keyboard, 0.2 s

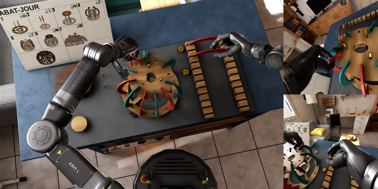R 269 927 425, -70 71 -10, -24 -10 97, 16, tips 15 31 125, 23 62 125, 6 62 125, -10 40 66, -21 39 59. L -47 994 430, 9 100 5, -72 10 -69, 0, tips 14 -37 124, 23 -52 126, 6 -52 126, -10 -43 56, -22 -42 51. Base. Camera 1165, -1 96 27, 100 1 0

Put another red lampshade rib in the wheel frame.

R> x1 L> d1 f1 e1
